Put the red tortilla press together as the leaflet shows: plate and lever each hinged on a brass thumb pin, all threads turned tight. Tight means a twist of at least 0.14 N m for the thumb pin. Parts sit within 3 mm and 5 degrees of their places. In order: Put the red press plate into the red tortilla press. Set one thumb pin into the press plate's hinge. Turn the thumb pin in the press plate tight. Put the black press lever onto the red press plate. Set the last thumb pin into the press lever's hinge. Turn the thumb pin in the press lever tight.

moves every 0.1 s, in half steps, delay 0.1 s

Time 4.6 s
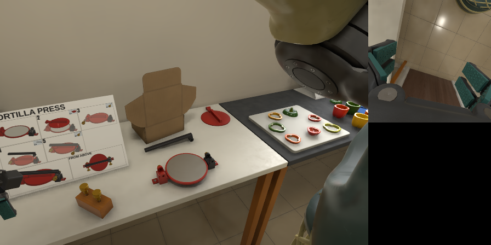C533 R411602297500600500543500410112e454432284

B490500490
B479501478
R507496505 B468501466
R510494508 B458502458
B449502448
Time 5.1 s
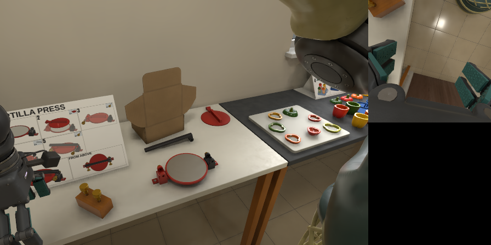C533 R423602315500600500536500407112e462432295

B442503442
B437504437
R504496501 B436504436
B436504437
B439504440
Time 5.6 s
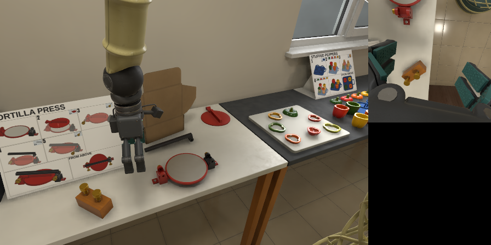C533 R474602369499600500511500401112e510432342

R499500496 B443503444
B450502452
B459502460
R495502495 B469501469
B481501482
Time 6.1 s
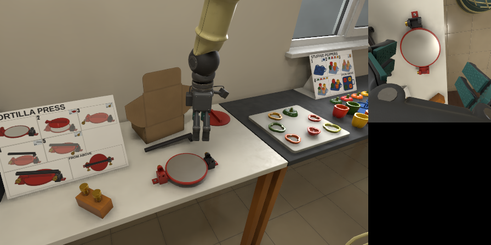C533 R516601395499600500494500400112e546432363

hold
R493502495
hold
hold
hold
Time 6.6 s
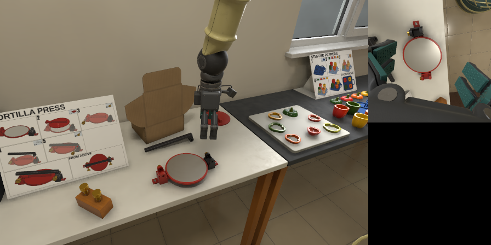C533 R518602396500600500493500400112e549432363

hold
hold
hold
hold
hold
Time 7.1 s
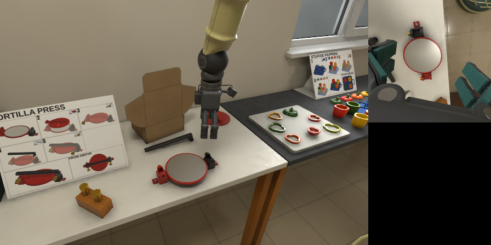C533 R518602396500600500492500400112e549432364

R506502511500512500497
R513506524502528500489
R520512543502548502500
R529514556502564502491
R535516567502574502500
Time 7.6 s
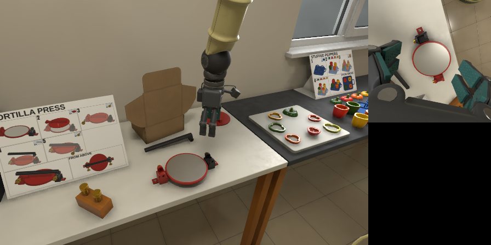C533 R523604405499600501459501409092e548434367

R536518571503580504491e489522529
R536518571503582504500e489524530
R536518571503580504492e489524530
R534518573505580503500e489526530
R534518573505580503493e489528530
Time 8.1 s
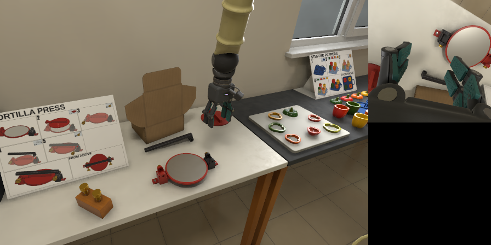C533 R532609425498600504407500464075e545441376

R532518571503580506500e487532529
R528516572503580507494e486534525
R526518572501580508500e484536525
R524518575501580508496
R522518575501580506500
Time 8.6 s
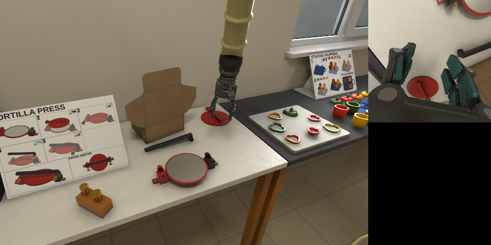C533 R540614446497600508408494540056e541451384

R518518576501580508497
R514516575503580507500e482548522
R513516577503582507500e479554518
R508518576502580510500e482556522
R506518576502580512497e486554525
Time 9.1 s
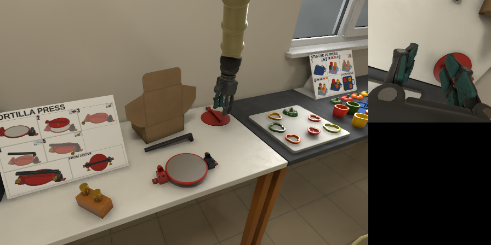C533 R544619465497599511456489589053e536462388

R505518578502580510500e489554527
R503518579500580510500e491556530
R501516579500580512500e494556532
R499516580503580514500e498554535
R497518580503582514500e500556535
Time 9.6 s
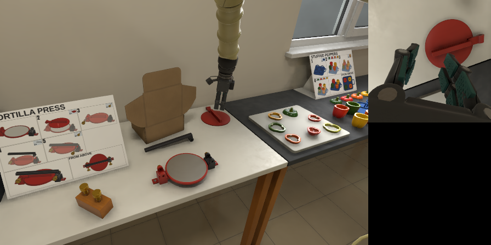C533 R544624487496599513532489594050e533479396

R499518580501580514500e502556534
R499518580501580514500e505558538
R498518578501578514500e507558537
R497530562500564512500
R498540545502546510500
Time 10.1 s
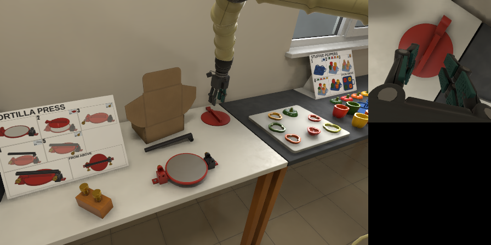C533 R543631510495599516590498543050e534498408

R499542525503526506500
R499538506503510504500
R500522498
R500504498
hold
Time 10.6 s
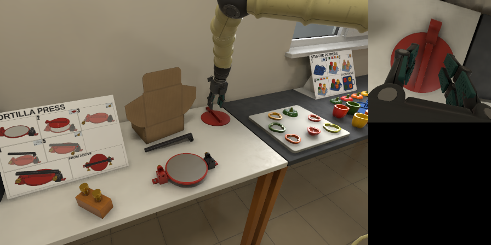C533 R543639514494598518595500531050e535505411

R502498498500500500500
R500498498
hold
R500498498
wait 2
R501496496
hold
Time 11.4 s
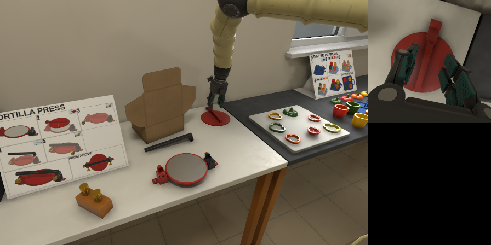C533 R543639514494598518595500531050e535505411

hold
hold
R494510503e497516496
R491522506500500500492
R493532505
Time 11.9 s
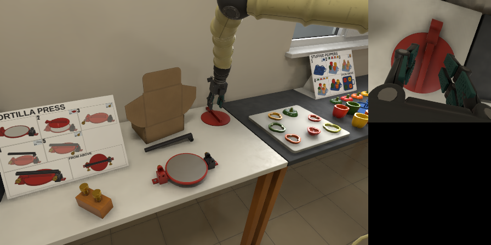C533 R542640514494598518595500532049e535506411

R496538503500500500492
R500536500
R502528498
R500514498
hold
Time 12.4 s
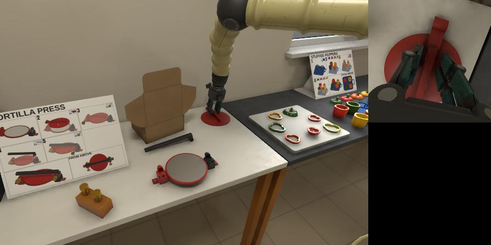C533 R542649515494598518595500532036e536513413

R502498498
R502498498500500500464
hold
hold
hold
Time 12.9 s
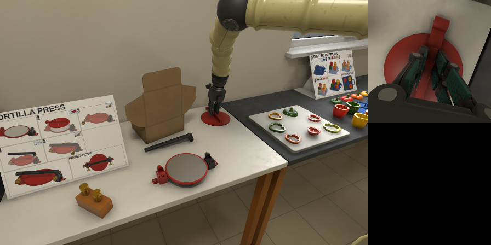C533 R542650514494598518595500532016e536514414

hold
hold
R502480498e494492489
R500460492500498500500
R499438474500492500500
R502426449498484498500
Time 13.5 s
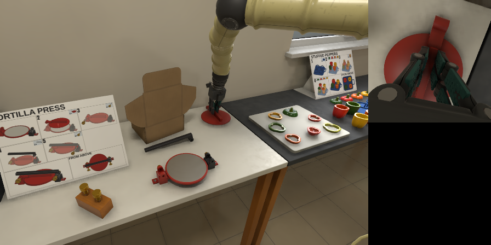C533 R542645514494598518594500533016e535507411

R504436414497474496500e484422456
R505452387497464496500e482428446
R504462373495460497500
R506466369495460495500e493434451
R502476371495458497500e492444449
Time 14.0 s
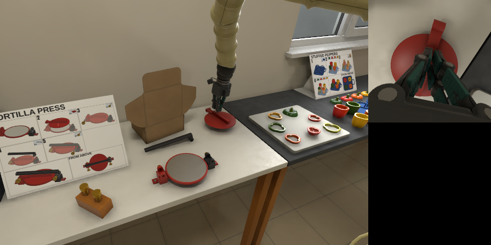C533 R543633491491599515583499556000e532488399

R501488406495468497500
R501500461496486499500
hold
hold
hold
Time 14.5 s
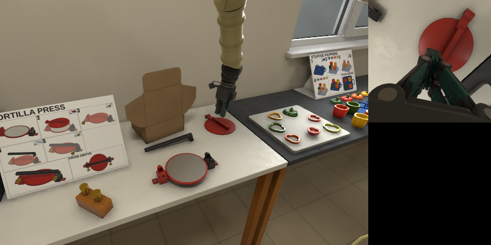C533 R543630472490599511568499573000e531479391

hold
R501500514502506502510
R501506538502512502536
R501512567503520504500e506528533
R497516582503526504525e508538541
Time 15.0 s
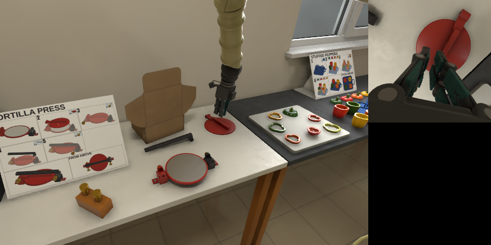C533 R543630477490599512573499568036e532482396

R497526570503522504500e508546543
R499538551503516504500e507546537
R499540529503510504500e505540528
R500534510
R500520500
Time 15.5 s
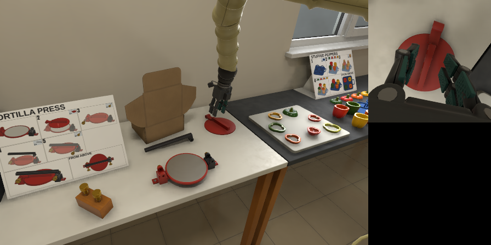C533 R543638492490598515583500556049e533492404

hold
hold
hold
hold
hold
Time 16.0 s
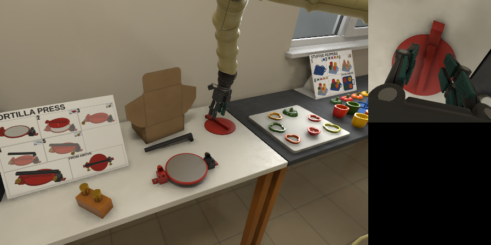C533 R543641492489598516583500556049e533494405

hold
R500498500
hold
hold
R500516500500500500494
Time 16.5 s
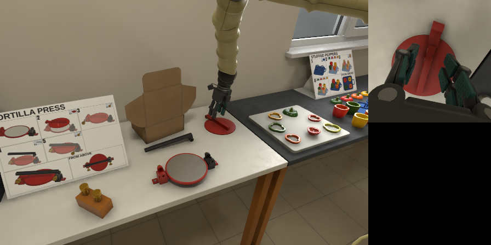C533 R543641493489598516583500556049e533494405

R502534500500500500487
R502542500e500534510
R500538500e497536505
R500520500e498520502
R500504498e500504502
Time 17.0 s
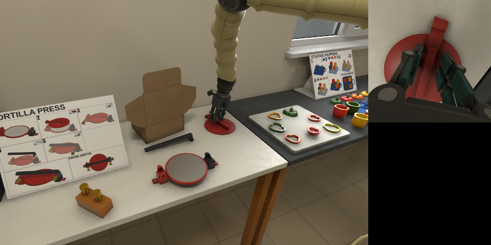C533 R543650493489598516583500556036e533502407

Re500500500
R500498498502500500464
hold
R500498498500500500500
hold
